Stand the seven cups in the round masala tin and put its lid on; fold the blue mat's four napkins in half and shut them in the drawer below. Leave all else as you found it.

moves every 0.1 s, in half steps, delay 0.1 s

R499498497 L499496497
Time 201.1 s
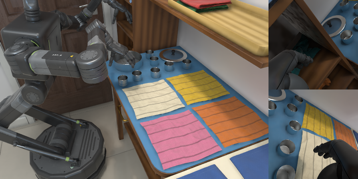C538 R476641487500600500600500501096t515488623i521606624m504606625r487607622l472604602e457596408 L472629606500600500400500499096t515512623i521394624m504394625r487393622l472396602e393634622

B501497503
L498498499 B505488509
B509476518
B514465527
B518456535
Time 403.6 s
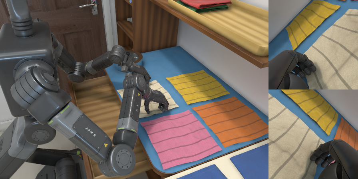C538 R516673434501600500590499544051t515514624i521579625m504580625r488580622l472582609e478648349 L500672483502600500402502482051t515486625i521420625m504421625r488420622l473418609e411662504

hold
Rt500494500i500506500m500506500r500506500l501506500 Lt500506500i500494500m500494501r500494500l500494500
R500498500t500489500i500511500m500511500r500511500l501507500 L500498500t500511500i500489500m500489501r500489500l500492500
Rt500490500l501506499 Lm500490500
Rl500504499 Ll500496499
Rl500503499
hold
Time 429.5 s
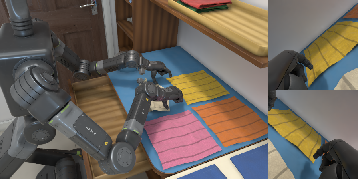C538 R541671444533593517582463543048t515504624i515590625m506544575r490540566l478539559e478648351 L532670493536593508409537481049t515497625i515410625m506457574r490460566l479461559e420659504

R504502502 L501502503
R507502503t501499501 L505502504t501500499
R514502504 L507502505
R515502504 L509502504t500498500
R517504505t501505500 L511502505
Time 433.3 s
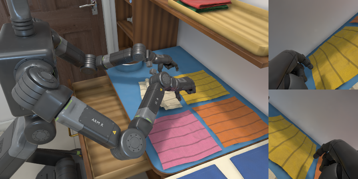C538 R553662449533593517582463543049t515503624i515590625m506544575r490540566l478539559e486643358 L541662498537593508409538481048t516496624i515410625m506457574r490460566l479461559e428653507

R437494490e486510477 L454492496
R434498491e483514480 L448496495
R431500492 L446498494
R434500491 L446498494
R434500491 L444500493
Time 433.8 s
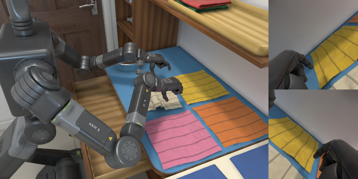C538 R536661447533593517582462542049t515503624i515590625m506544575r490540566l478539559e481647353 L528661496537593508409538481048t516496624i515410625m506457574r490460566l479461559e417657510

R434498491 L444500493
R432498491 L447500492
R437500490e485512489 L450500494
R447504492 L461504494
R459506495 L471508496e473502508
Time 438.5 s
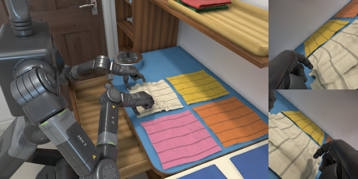C538 R504671434533593517582462542048t515504624i515590625m506544575r490540566l478539559e465653338 L494671482537593508409537481049t515497624i515410625m506457574r490460566l479461559e388666505

R489502489 L483502488
R489502489 L483502488e486500498
R491502490 L484502487e487500499
R491502490t498494499 L486502487e486502496
R493502491 L489502491e489504495
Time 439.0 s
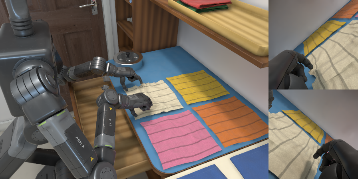C538 R502671432533593517582462542049t515503624i515590625m506544575r490540566l478539559e463653335 L490671479537593508409538481049t515497624i515410625m506457574r490460566l479461559e385666504

R496502494t499495499 L492502494t502504500
Rt500496500
Rt501497500
hold
Rt501498500
Rt502498500 Lt502506499
R500502500497500501500 L500502500499500502500
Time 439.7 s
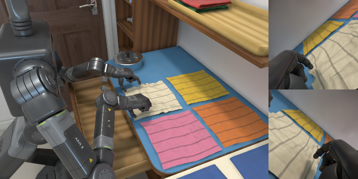C538 R501671431533593517582463542049t516503624i515590625m506544575r490540566l478539559e463653334 L489671478537593508409537481048t515496624i515410625m506457574r490460566l479461559e385667503

R502504501496500505500 L503504499498500506500t503506499
R503504503496502509500 L504504500498502510500
R506506502494504515500 L506506501496502515500
R506508502491504516500 L506508501495502517500t502504500
R506508502490504518500 L506508501496502520500
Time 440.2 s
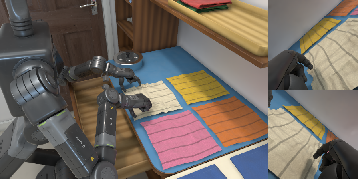C538 R502672430526596512586472542048t517504624i515590625m506544575r490540566l478539559e466653338 L489672478528596505406529482049t516497624i515410625m506457574r490460566l479461559e390666504

R506508502492504518500 L504508500496502520500t502503500
R506508502493502517500 L504508500497502518500t502503500
R504506502492502514500 L504506500497502516500
R502506501492504514500t501496500 L504506500498502514500t502503500
R502506501494504515500e515496515 L503506499496502514500
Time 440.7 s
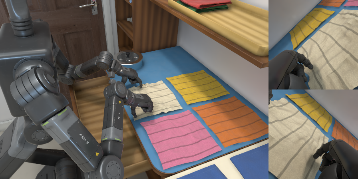C538 R503674431511599504590489541048t517504624i515590625m506544575r490540566l478539559e470653343 L490674478511599502402511483049t516497624i515410625m506457574r490460566l479461559e399665504

R502506501494502513500 L503506499497502512500t501502500
R502504501496502509500 L502504501498502510500
L500502500499502506500
R498500499499500502500 Lt501501500
R498500499
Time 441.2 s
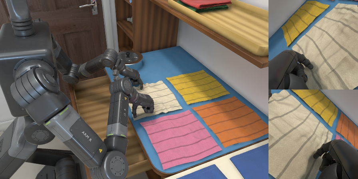C538 R503675431502600501592498540049t517503624i515590625m506544575r490540566l478539559e472652346 L490675478502600500401502485049t517498624i515410625m506457574r490460566l479461559e403665504

hold
hold
R502500501t498505500i500494500 L502500501t499495500i500506500
R504500502 L504500502t498494500
R506500502t498506500i500494500 L506500502i500506500
R507500503t498506500i500495500 L507500503t499494500i500506500
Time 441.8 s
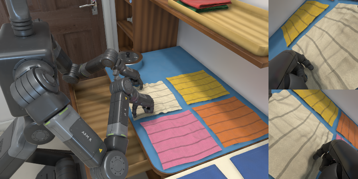C538 R503675431501600500592499540046t516504624i515585625m506544575r490540566l478539559e472652346 L491675478502600500401502485045t516496624i515415625m506457574r490460566l479461559e404664504

R509500504501500498500t499506500i500495500 L509500504t499494500i500505500
R510500502i500495500 L509500504i500505500
R508500501t500506500i500495500 L507500503t500494500i500505500
R508500501t500506500i500495500 L508500501t500494500i500505500
R509500504501500498500i500495500 L508500501501500498500i500505500
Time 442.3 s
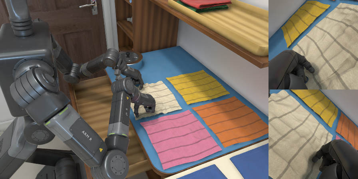C538 R505675431501600500592499540040t515506624i515578625m506544575r490540566l478539559e473652346 L493675478502600500401502485038t515492624i515423625m506457574r490460566l479461559e405664504

R509500504t500506500i500495500 L507500503t500494500i500505500
R508500501i500495500 L507500503i500505500
R508500501t500506500i500495500 L507500503t500494500i500505500
R510500502t500506500i500495500 L508500501499500497500t500494500i500505500
R509500504t500507500i500495500 L508500501t500494500i500505500
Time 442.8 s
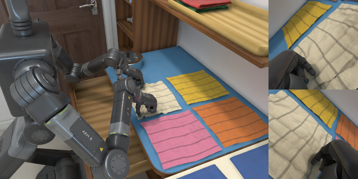C538 R507675432502600501592498540033t515509624i515571625m506544574r490540566l478539559e474651347 L495675479502600500401502485030t515488624i515430625m506457574r490460566l479461559e406664504

R507500503501500498500i500495500 L507502503t500494500i500505500
R507500503t500506500i500495500 L507502503t500499500i500505500
R508502501t500506500i500495500 L507502503i500505500
R509502504501500498500t500506500i500495500 L509502504501500498500i500505500
R510502502t500502500i500495500 L509502504i500505500
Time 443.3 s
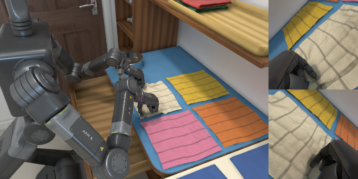C538 R509675432502600501592498540027t515512624i515563626m506544575r490540566l478539559e474651347 L496675480503600500401503485028t515489624i515437625m506457574r490460566l479461559e407664504

R510502502i501495500 L509502504i501505500
R508502501i501495500 L509502504t500496500i501505500
R507502503i501495500 L509502504i501505500
R510502502501500498500i500495500 L508502501i500505500
R510502502i500495500 L508502501i500505500
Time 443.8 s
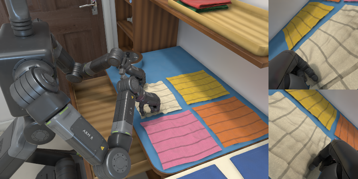C538 R511675433502600501592497540025t515510624i516556626m506544575r490540566l478539559e475651348 L498674480503600500401503485025t515491624i516445626m506457574r490460566l479461559e409663504

R508502501i501494499 L507502503i500505499
R508502501i501494498 L507502503501500498500i501506499
Rt499506500i500498499 L506502502t500489500i501507498
R504502502499500497500t500521498i502487495m500500498r500500498l501500499 Lt502473496i504519491m500500497r500500498l500500498
R502502501t502535493i505475487m500500497r500500497l501500497 Lt504457489i507531480r500500497
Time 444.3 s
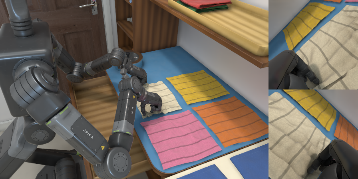C538 R512675433503600501592497540022t515510624i517549624m506544574r490540566l478539559e475651348 L500674480504600501401504485019t515489624i518454624m506457574r490460566l479461559e410663504

R502502501501500498500t503544487i507467478m500500497 Lt504457486i507530478m500500497l501500497
Rt504534487i506475481m500500497r500500497l501500497 Li506524482m500500497r500500497
Rt504535487i506475481m500500497r500500497l501500498 Lm500500497r500500497l501499497
Rt504535486m500500497l500500498 Lt504463485m500500497
Rt504536486m500500497r500500497l500500498 Lt504462485i506525481m500500497r500500497l500500498
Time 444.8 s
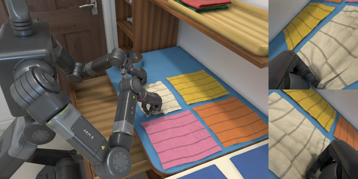C538 R513675434503600502592496540000t515526623i519539621m506544570r490540562l479539555e475651348 L500675480504600501401504485001t515475624i519462620m506457569r490460561l479460555e410663504

Rt504537485m500500497l500500498 Lm500500497l500500498
Rm500500497r500501497l500501498 Lt504462484m500500497r500499497l500500498
Rm500500497l500501498 Lt504462484m500500497l500499498
Rt505537484m500500497r500501498 Lm500499498
R500500500m500501498l500501499 L499498502m500499498r500499498l500499499
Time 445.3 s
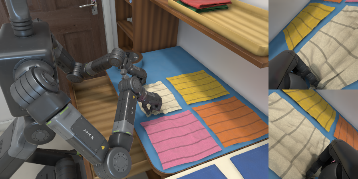C538 R513675434504600502592496540000t515528623i519540621m506544565r490541558l479540552e475651348 L500675480504600500401504485000t515474624i519461621m506456564r490459558l479460552e410663504

R500496500m500501498r499501499l500501499 L499496502l500499499
R500492500r499501499 L500492500t504462484m500499499r499499499
R500486500l500501499 L500486500r499498499
R500480500r500501499 L500480500
R500478500i507472479 L498478499
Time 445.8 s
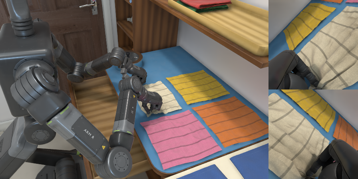C538 R513673434504600501592496540000t515528623i519540622m506545563r490542556l478542551e476650349 L500673481504600501401504485001t515474624i519461621m506455563r490457556l478458551e411662504

R499478502r500501499 L498478499
R499476502 L500476500
R504470502501500498500 L501470503501500498500
R506466502 L501466503
R505460504501498498500 L501460503500498496500
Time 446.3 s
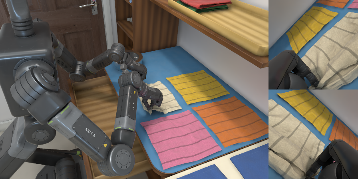C538 R514666434504600502592495540000t515528623i519540622m506545563r490543556l478542551e478648351 L501666481505600501401505485001t515474624i519461621m506455563r490457556l478458551e414661504

R507456505502498496500e520482509 L503456503500498496500
R508454506502498494500 L503454503500498496500
R508452506 L503452503502498496500
R508452506502498496500 L505450504502498496500
R508452506502498496500 L505452504500498496500
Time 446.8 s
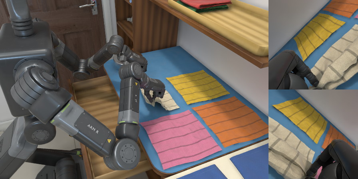C538 R516654435507600503591492541000t515528623i519540622m506545563r490543556l478542551e484644354 L502654482508600501402509483001t515474624i519461621m506455563r490457556l478458551e421658505

R508452506502498494500 L503452503500498496500
R508452506 L503452503502498496500
R507452505502498496500 L503450503502498494500
R506452502502498494500 L501450503
R502450501502498494500 L499450502500498496500e527476509
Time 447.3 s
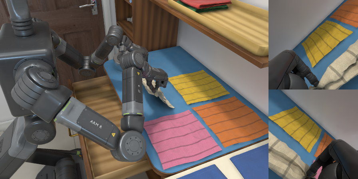C538 R519642437511599505589488543000t515528623i519540622m506545563r490543556l478542551e488639358 L503642483513599502403513481001t515474624i519461621m506455563r490457556l478458551e428653505

R501450503502498494500 L500452500501498494500e525470522
R501450503 L499452502e524466530
R502450501502500496500 L499452502502498496500t505462484e526468520
R502450501502498494500 L499450502501498494500
R500452500502498494500 L500452500
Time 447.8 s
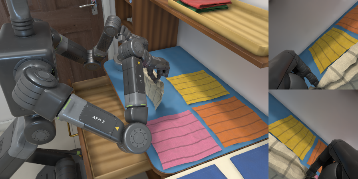C538 R520629438515599507588483544000t515528623i519540622m506545563r490543556l478542551e493633361 L504629484517598503404517480000t514473624i519461621m506455563r490457556l478458551e435645510

R500456500502500496500 L500456500502500496500
R500462500503500497500 L499462502502500496500
R500474500 L497474501e512484507
R499482502501498498500 L497482501501498498500e505484513
R499490502 Le502490510
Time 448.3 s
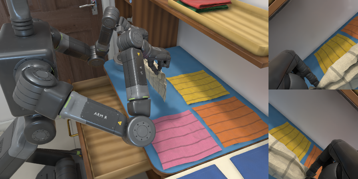C538 R521620438518598509587480544000t515528623i519540622m506545563r490543556l478542551e496629364 L504620484520598504404520479000t514473624i519461621m506455563r490457556l478458551e440640511

L498496499
hold
hold
hold
hold
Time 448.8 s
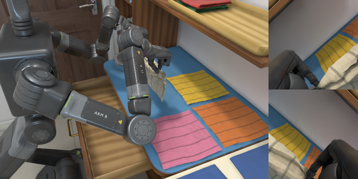C538 R521619438518598509587479545000t515528623i519540622m506545563r490543556l478542551e496629364 L504619484520598505405521479000t514473624i519461621m506455563r490457556l478458551e440639512

hold
hold
hold
hold
hold
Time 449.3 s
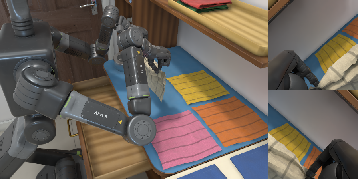C538 R521619438518598509587479545000t515528623i519540622m506545563r490543556l478542551e496629364 L504619484520598504405521479000t514473624i519461621m506455563r490457556l478458551e440639512

hold
hold
hold
hold
hold
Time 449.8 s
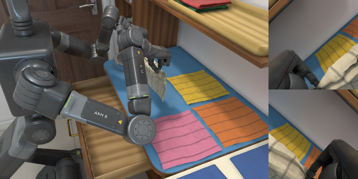C538 R521619438518598509587479545000t515528623i519540622m506545563r490543556l478542551e496629364 L504619484520598504404521479000t514473624i519461621m506455563r490457556l478458551e440639512

hold
hold
B499501500
B493504500
B484508500
B475513500
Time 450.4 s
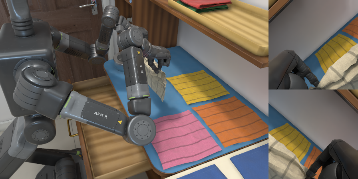C538 R520620438518598509587480545000t515528623i519540622m506545563r490543556l478542551e492629364 L503620484520598505404520479000t514473624i519461621m506455563r490457556l478458551e436639512

B466517500
B458521500
B453525500
B448527500
B444529500
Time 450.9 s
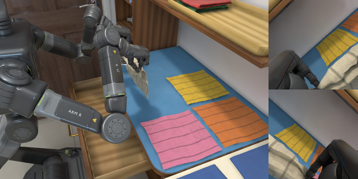C538 R495619441518598509587479545000t515528623i519540622m506545563r490543556l478542551e466629368 L478619487520598505405521479000t514473624i519461621m506455563r490457556l478458551e410639516

B442530500
B441531500
R498498499 B442530500
B445529500
B448527500
